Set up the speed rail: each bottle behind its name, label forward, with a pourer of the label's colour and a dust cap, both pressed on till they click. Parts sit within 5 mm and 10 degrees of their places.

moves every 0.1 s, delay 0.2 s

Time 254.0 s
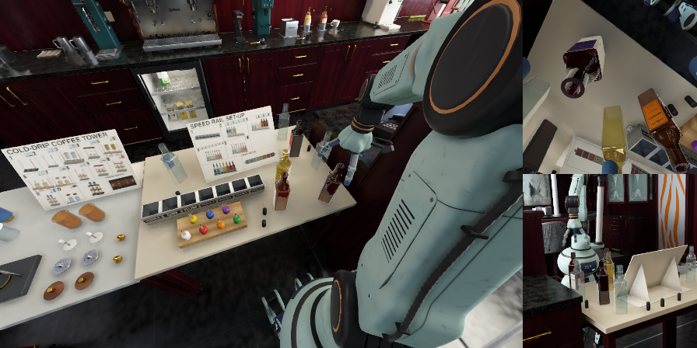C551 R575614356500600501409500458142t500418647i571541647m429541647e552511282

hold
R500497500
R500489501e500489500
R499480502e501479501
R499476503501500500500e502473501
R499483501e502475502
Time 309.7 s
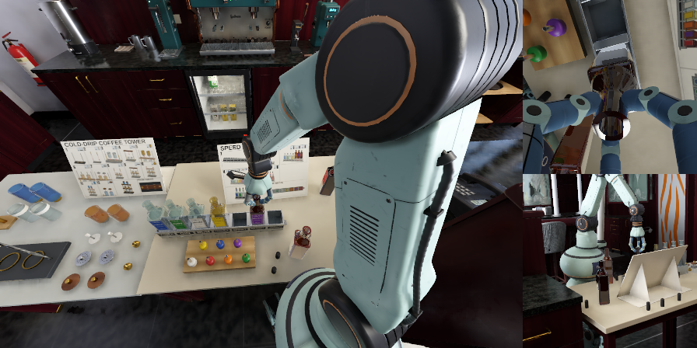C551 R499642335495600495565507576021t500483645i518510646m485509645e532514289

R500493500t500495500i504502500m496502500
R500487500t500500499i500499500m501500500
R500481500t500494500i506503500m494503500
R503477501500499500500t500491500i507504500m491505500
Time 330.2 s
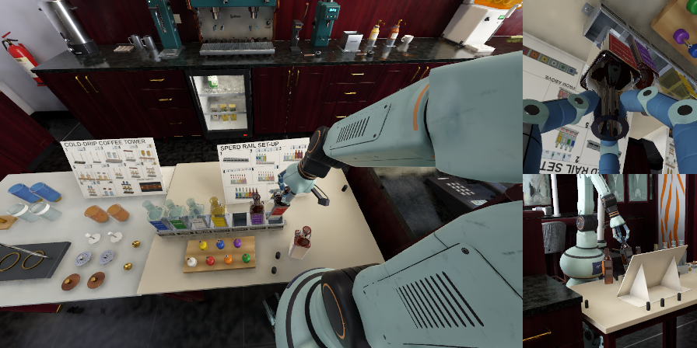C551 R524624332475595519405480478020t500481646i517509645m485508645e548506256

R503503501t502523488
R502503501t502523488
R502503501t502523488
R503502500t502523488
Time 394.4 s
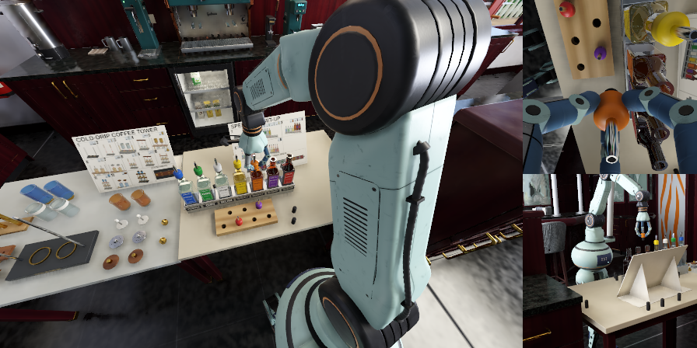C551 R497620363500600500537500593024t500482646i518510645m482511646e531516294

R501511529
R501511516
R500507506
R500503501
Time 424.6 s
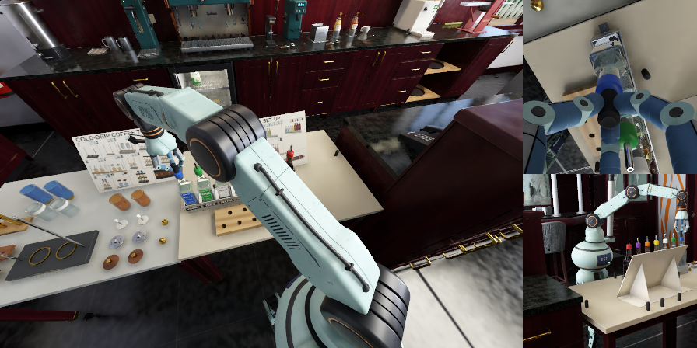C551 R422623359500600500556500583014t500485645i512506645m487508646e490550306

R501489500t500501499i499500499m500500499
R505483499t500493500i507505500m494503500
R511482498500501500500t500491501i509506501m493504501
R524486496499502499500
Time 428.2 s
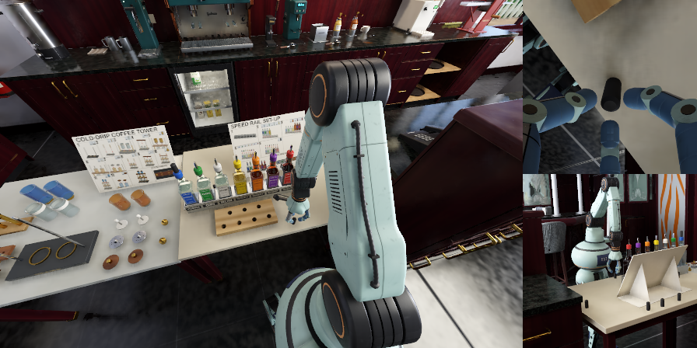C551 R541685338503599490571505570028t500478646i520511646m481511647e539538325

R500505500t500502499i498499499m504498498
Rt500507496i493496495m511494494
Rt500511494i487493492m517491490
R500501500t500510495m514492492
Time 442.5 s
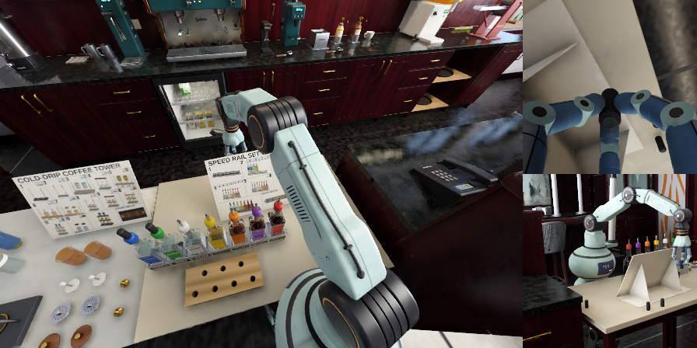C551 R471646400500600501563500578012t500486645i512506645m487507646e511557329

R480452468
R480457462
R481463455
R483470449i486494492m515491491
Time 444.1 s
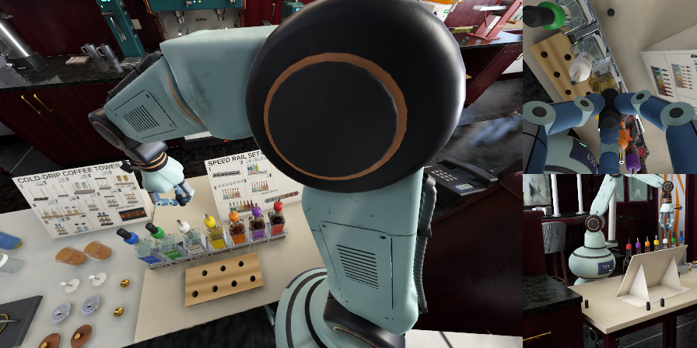C551 R445609313500600501563500578012t500486645i512507645m487507646e518515279

R498505492
R500502498
hold
hold
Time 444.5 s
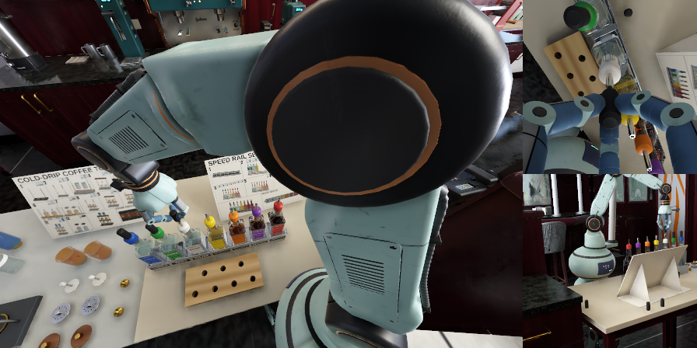C551 R443612305500600500563500577012t500486645i512507645m486507646e517515275

R498500500t500513493i483492490m519489488
R497501500t500521488i474486481m528484479
R498502500t500523486i471485478m530483476
R498503501m531482475
R499504500t500522486
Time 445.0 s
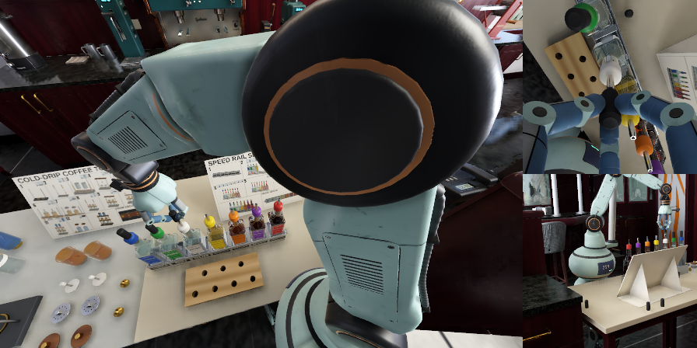C551 R443612305500600500563500577012t500487645i511507645m487507645e517515276

R500505500
R500507500
R500511500
R500515500
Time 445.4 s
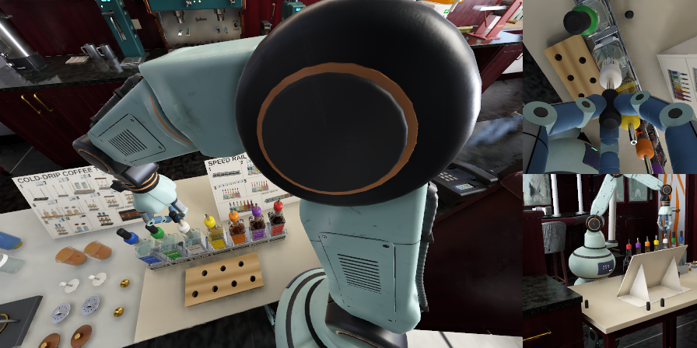C551 R442613305500600500563500578011t500488645i511507645m486507645e516515276

R500518500
R500520500
R500520500
R500516500
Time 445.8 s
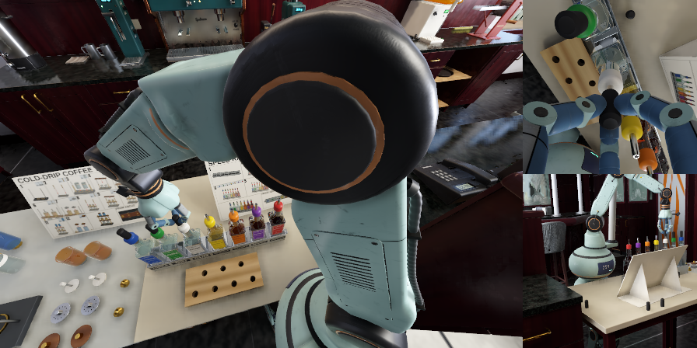C551 R442620305500600500563500578011t500488645i511507645m486507645e514517277

R501515500
R501515500500500499500i471483477m530483477
R501513500
R501508500
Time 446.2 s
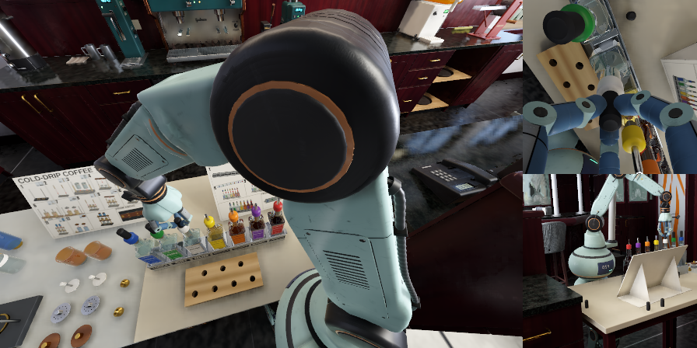C551 R441624305499600500563501578010t500488644i511506644m487507645e511518278

R501503500
R501499500
R501497499
R500497499
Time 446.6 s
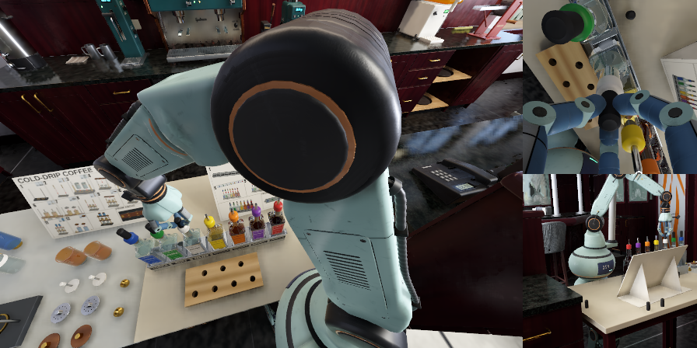C551 R442623305500600500563500577011t500487644i511505644m487507644e512518278

R500497500
hold
hold
R500499500t500518490i477488484m524487484
R500501500t500506497i492495496m509495496
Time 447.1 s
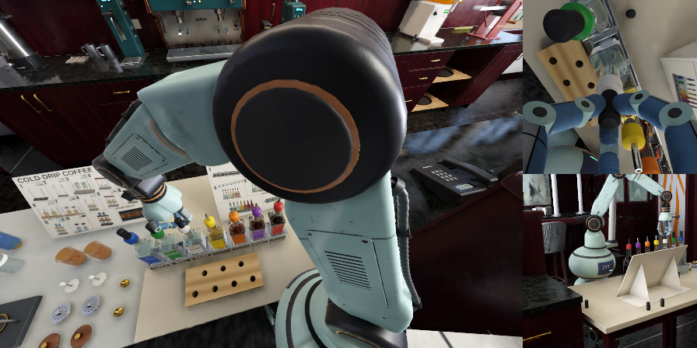C551 R442623305500600500563500577011t500487645i511505645m486507645e512517277

Rt500499500i501500500m499500500
Rt500497500i502501500m497501500
R500496499i502501500m498502500
R500489500t500501499i499500499m500500499
R499482501t500494500i506504500m495504500
R496479504499501500500t500492501i509506501m494504501
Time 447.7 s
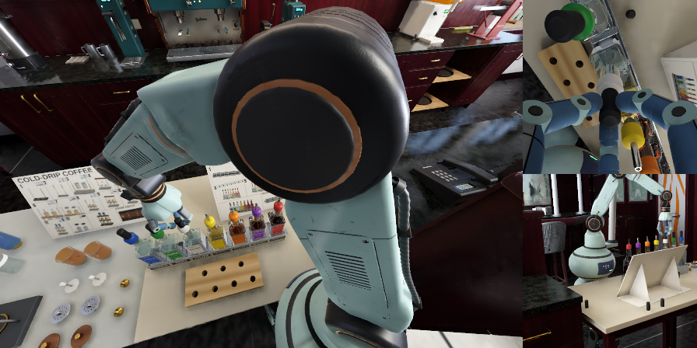C551 R442622305500600500563500577017t500484645i514507646m484508645e513517277

R488481511498503499500t500491501i509506501m494504501
R480488518496504499500
R476501522495505499500t500497501
R476515522496505499500
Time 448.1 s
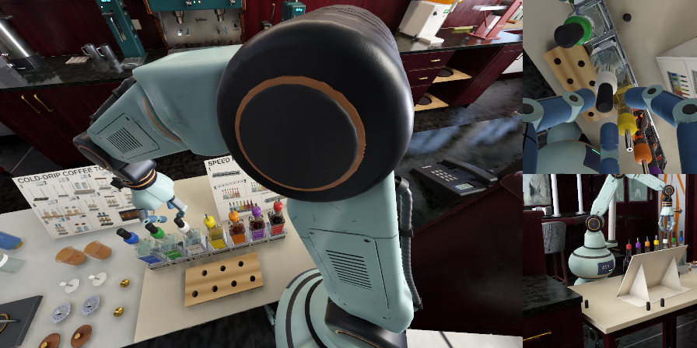C551 R438614308501600498565501576033t500476646i522512646m478512646e513517278

R478532520497504499500
R481545517497503499500
R487553512498503499500
R493557507
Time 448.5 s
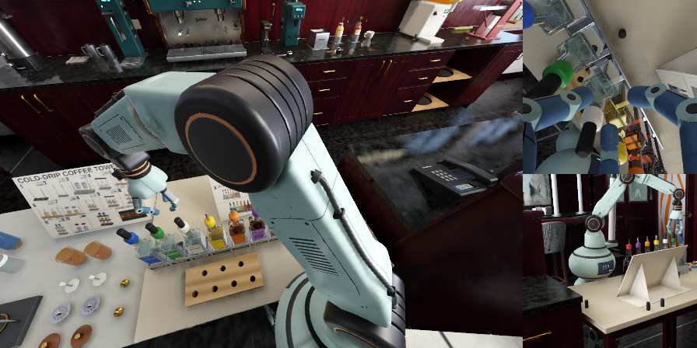C551 R429623317502600491570504571036t500474647i523513646m477513646e501526286

R498559503
R501558501500500501500
R501559501
R501558501
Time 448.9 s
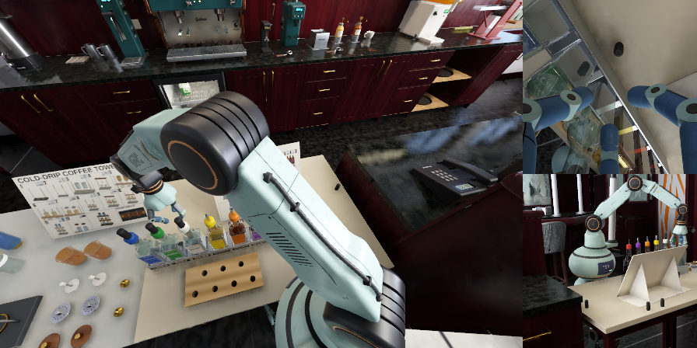C551 R426647320503599490572505570036t500474647i523513646m477513646e491538292

R500553500
R500546499
R500534500
R501521500
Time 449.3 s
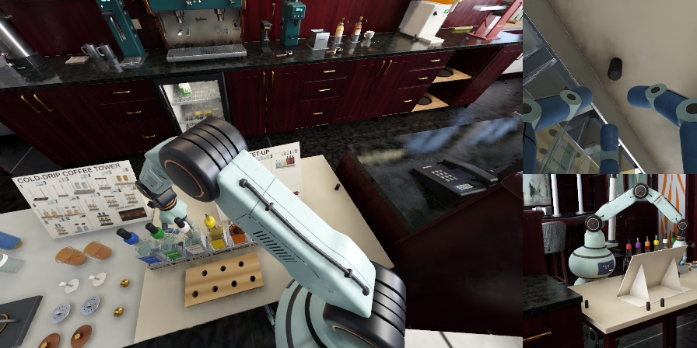C551 R426671320503599489572505570036t500474647i523513646m477513646e483550297

R501509500
hold
hold
hold
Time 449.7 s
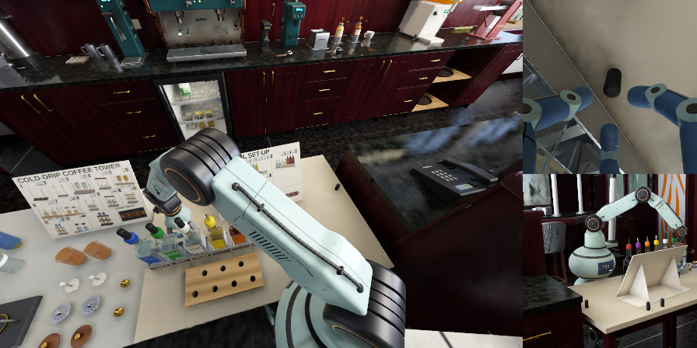C551 R426679320503599490572505569036t500474647i523513646m477513646e480556298

R499507500
R498514500t500506500i495498501m505498501
R498519500t500512500i490495501m510495501
R498521500t500513500i490494500m510494500
R499517500t500502499i497498499m503498499
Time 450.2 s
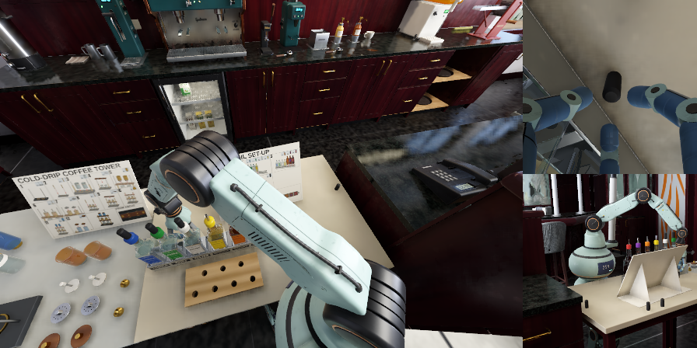C551 R426682320503599490572505570035t500475647i523513646m478512646e479559299

R500512500t500506497i491495496m509495496
Rt500510495i487492493m514492493
Rt500514494i483490491m517490491
R500501499
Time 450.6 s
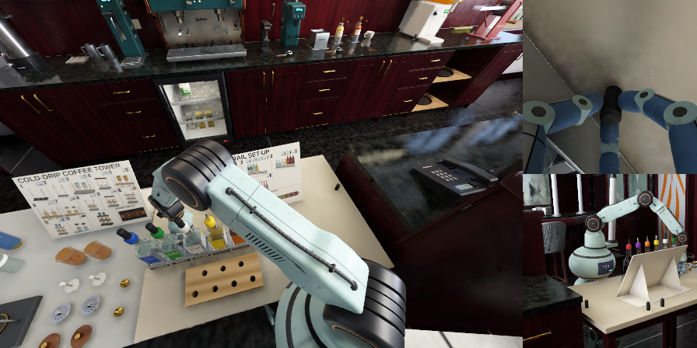C551 R425689320503599490572505570016t500484646i514508646m486508646e477564300

Rm515492491
R500500500
R500495500
R500486500
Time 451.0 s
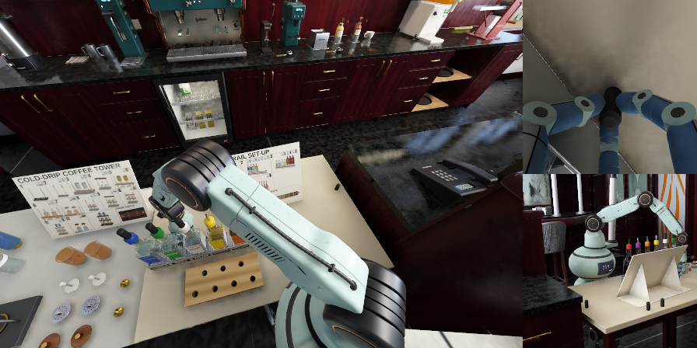C551 R425690320502599490572505570012t500486646i513507646m487506646e476564300

R501472500
R502459501
R504448502
R506441501
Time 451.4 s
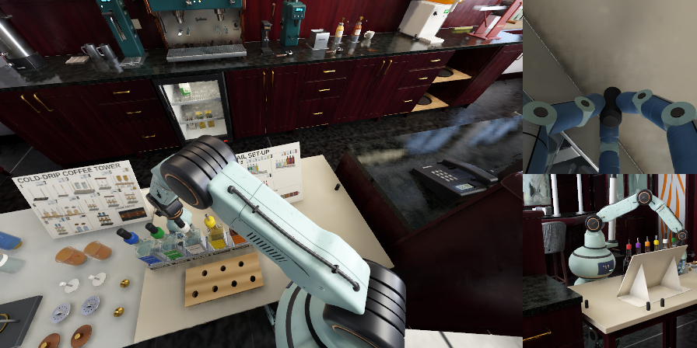C551 R426683320502599490572505570012t500486646i513508646m488506646e478559299

R509440500
R512439498
R514439496
R515440495
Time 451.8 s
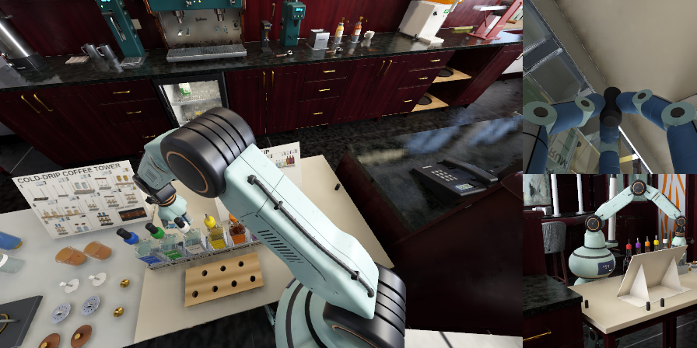C551 R428659320502599490572505570012t500486646i513508646m488506646e487543295

R516441494m516493491
R517442493
R521442492
R526447491500500499500
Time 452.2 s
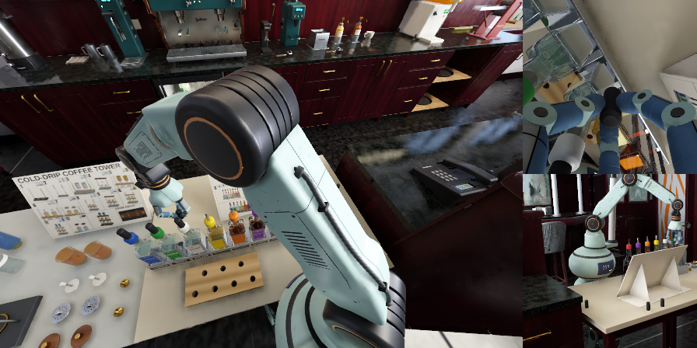C551 R435633318502600490572506570012t500487646i513508646m488507646e500528289

R531458490501500499500
R536471489
R539488489501500500500
R538502489
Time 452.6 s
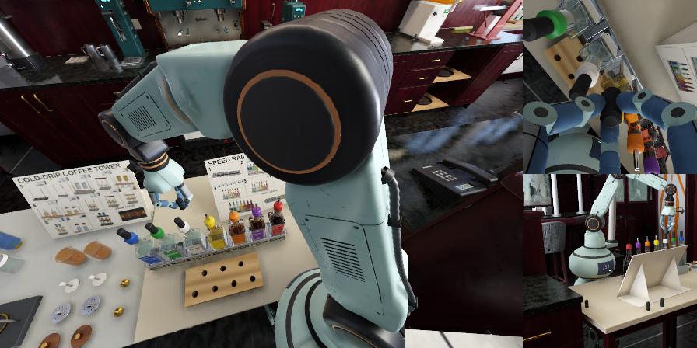C551 R446611314502600491572505570012t500487646i513508646m488507646e515517281

R528510492
R515512495
R505508498
hold
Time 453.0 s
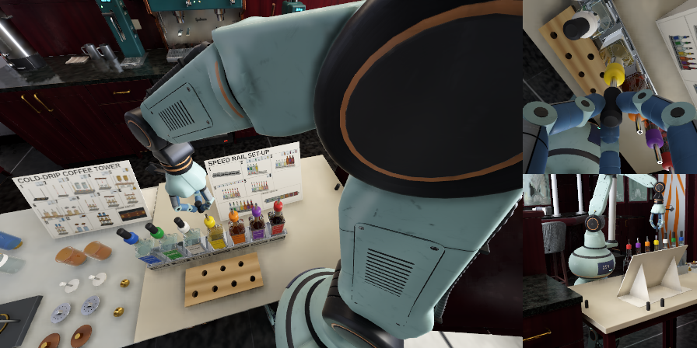C551 R461609310501600492572504570012t500487646i513508646m488507646e528511275

R501500500
hold
R500500500t500514493i480489488m519491489
R499501500t500522487i471484478m528485479
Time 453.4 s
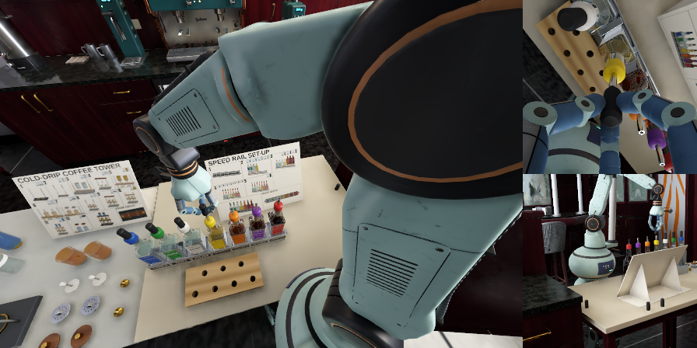C551 R463611310502600492572504570012t500487646i513508646m488507646e528511275

R499503500t500524485i468482475m531484476
R499504500i468482474m531484475
R499505499m530485476
R500508499
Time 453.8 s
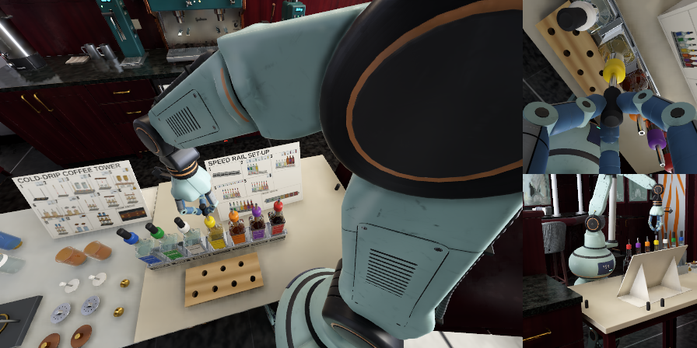C551 R462612310502600492572504570011t500488645i513508646m488506645e528511275

R500512500
R500515501
R500518500
R500520500
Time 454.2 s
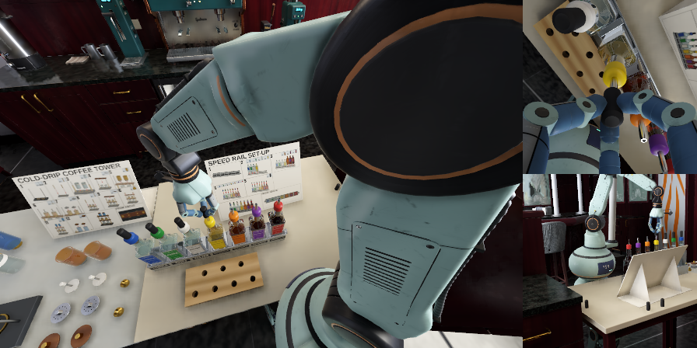C551 R462616309502600492572504570011t500488645i513508646m489506645e527512276

R500521500
R500517500
R501514500t500523485i470482476m530483476
R501514500
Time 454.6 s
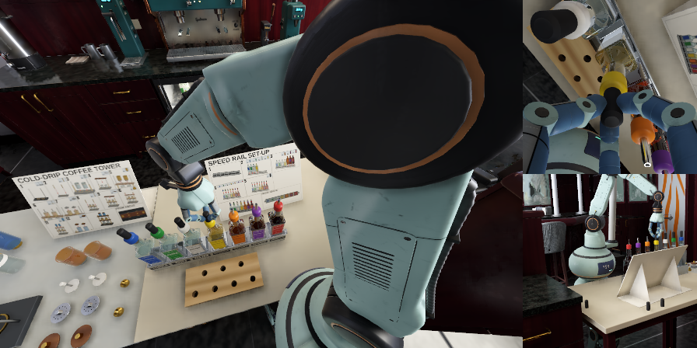C551 R462623310502600492572504570011t500488645i513508645m488506645e523513278

hold
R500508500
R500502500
R500499500
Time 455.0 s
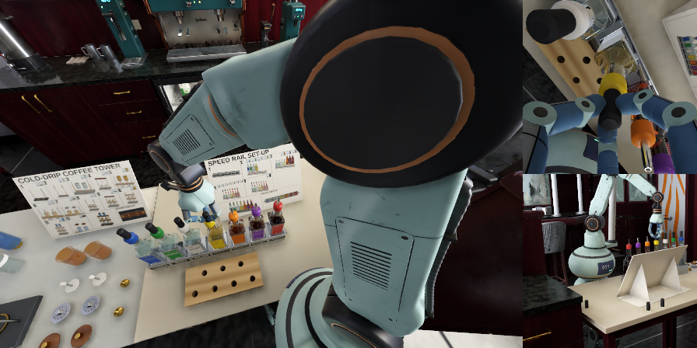C551 R462624310501600493572504570010t500487645i512507644m488504644e523513278

R500496500
R500496500
hold
hold
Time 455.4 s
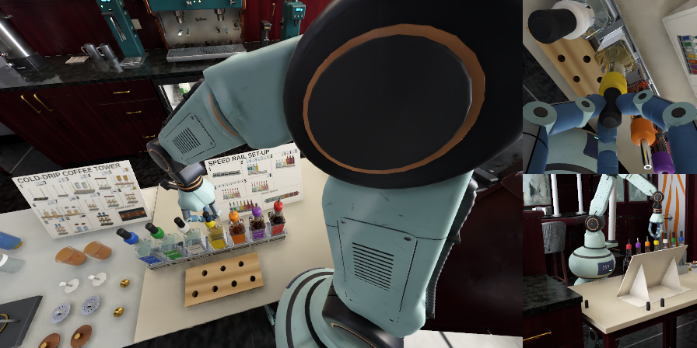C551 R462623309502600492572504570011t500487645i512508645m488504645e524513278

R500498500t500513493i484490490m517492490
R500500500t500499500i500499500m501500500
Rt500498500i502501500m499501500
Rt500497500i503502500m497502500
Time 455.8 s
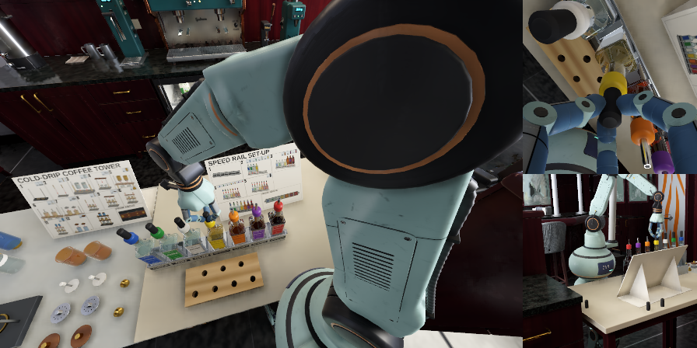C551 R462623309502600492572504570011t500487645i512508645m487504645e524513278

R501495499
R501488500t500501500i499500500m500500499
R502483504t500492500i507504500m493506500
R503480511t500491501i509504501m493507501
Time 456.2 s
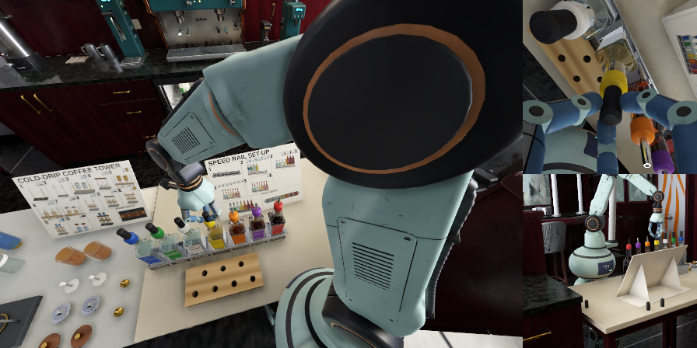C551 R462622309502600492572504570018t500484646i516510645m485505645e524513278

R506481524t500491500i507503501
R510485538t500496501i503501501m496504501
R514489549
R516491556
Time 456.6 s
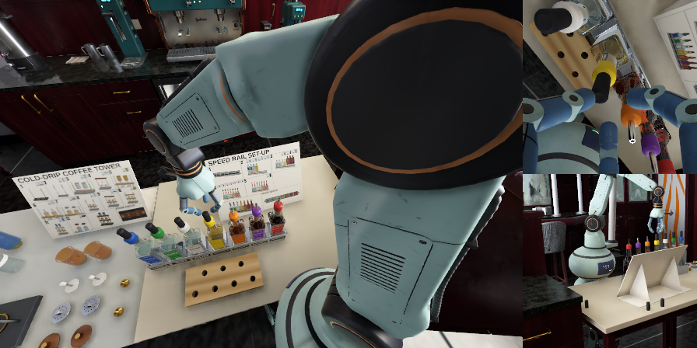C551 R464614315502600492572504570034t500475646i522514646m479511646e527512277

R517494559
R518499558
R518504559
R518509558
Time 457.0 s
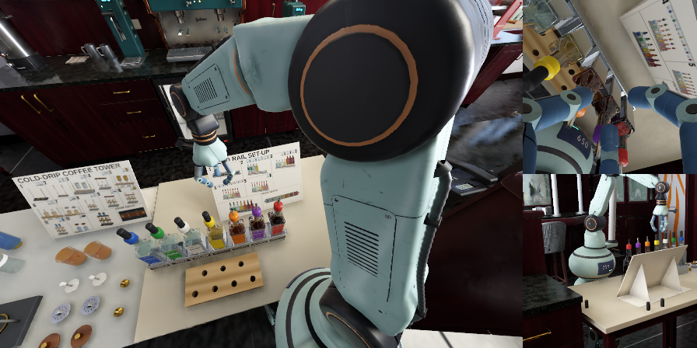C551 R470610337502600491572505569036t500474647i523514646m477513646e525515286

R518514557
R518517555
R518518556
R518518556501501500500
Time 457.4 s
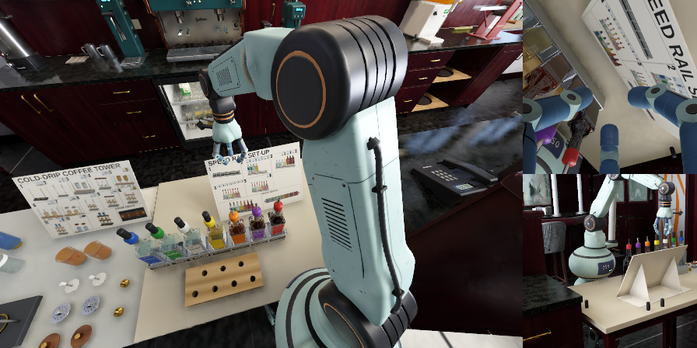C551 R478613363502600491572505569036t500474647i523514646m477513646e522523300

R519520555502501500500
R520524552
R522530547502501500500
R524537542503501500500
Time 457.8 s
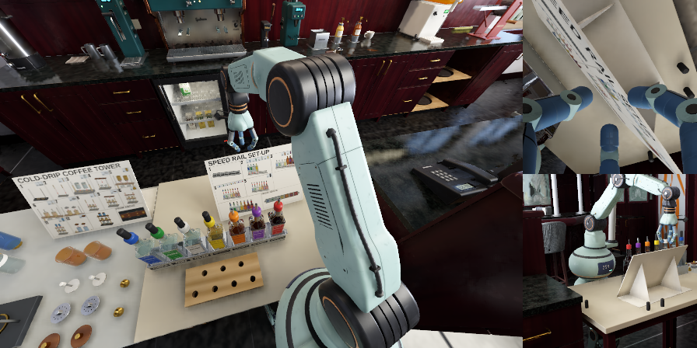C551 R486621387502600492572504569036t500474647i523514646m477513646e521536317

R525543535503501501500
R526547530503502501500
R525549526503502500500
R524550523504501500500
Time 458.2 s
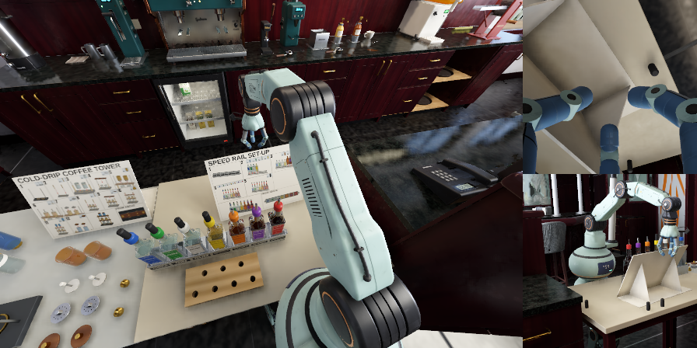C551 R496636406501600494573503568036t500474647i523514646m477513646e523551330

R524552522504501500500
R524552520503501501500
R519550516502501501500
R514547512
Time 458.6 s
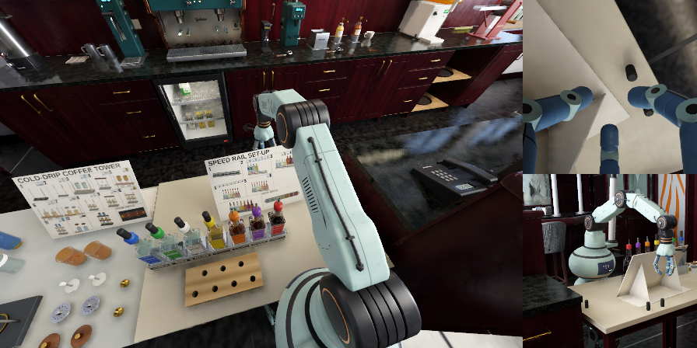C551 R507658417501600498575501566036t500474647i523514646m477513646e527565339

R507535507
R502521503
R500510500
R500503500
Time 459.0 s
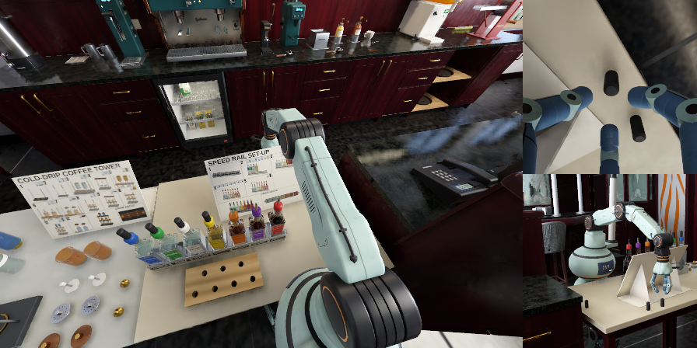C551 R514677422500600499575501566036t500474647i523514646m477513646e530580344

hold
hold
R501507499
R501514499t500507500i495497500m505498500
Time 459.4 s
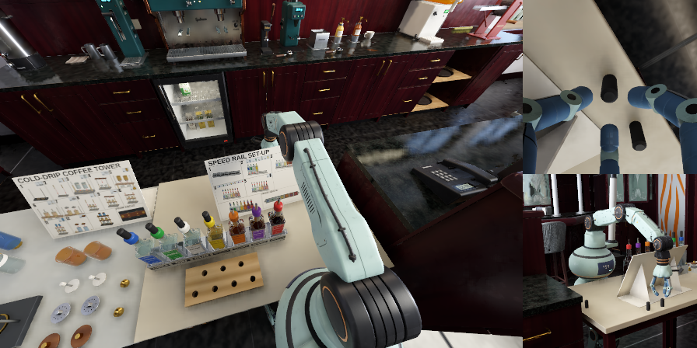C551 R514679422500600499575500566036t500474647i523514646m477513646e530582345

R501519499t500513500i490494500m510495500
R501520500t500512500i490494500m510495500
R501517500t500506500i494496500m509495500
R500512500t500503500i495497500m504497500
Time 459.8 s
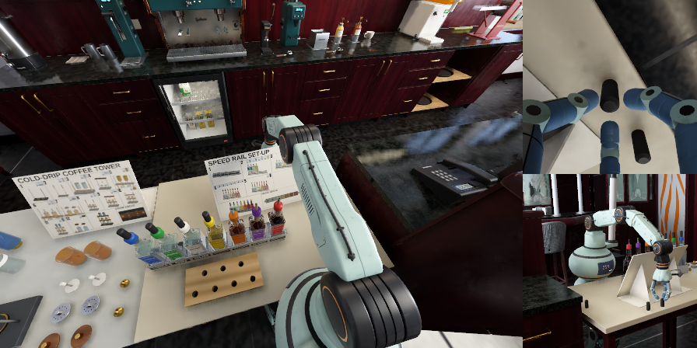C551 R514685422500600499575500566023t500483647i517510647m483510647e530585345

Rt500504498i497498498m503498498
R500503499t500509496i490495495m508495495
Rt500513493i485492491m514492491
Rt500513493i484491491m515491491
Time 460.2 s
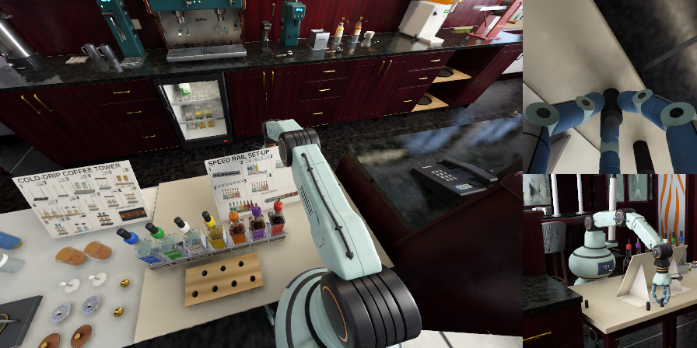C551 R514689422500600500575500566014t500486647i514508647m486508647e530589346

R500500500m515491491
R500494500i485491491
R500486500
R498472498
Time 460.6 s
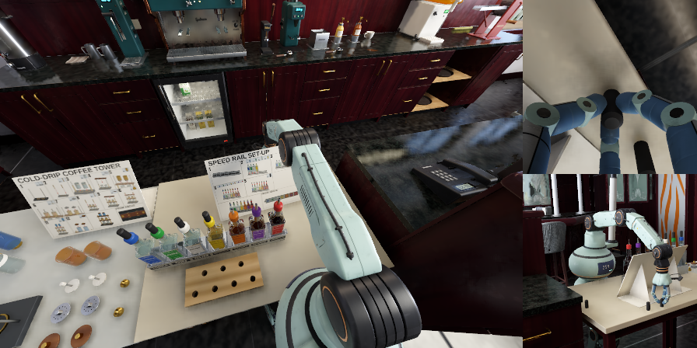C551 R514689422500600500575500566012t500488646i513508646m487508646e530588346

R495460495
R491450490
R487445485
R483443481
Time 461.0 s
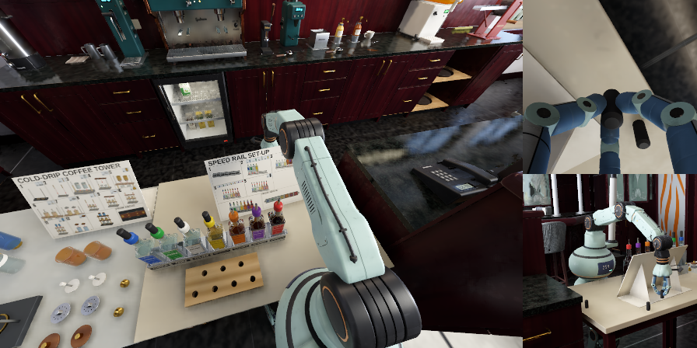C551 R513676420500600500576500566012t500488646i513507646m487508646e530579344

R481445479
R481445479
R480445478
R481446476
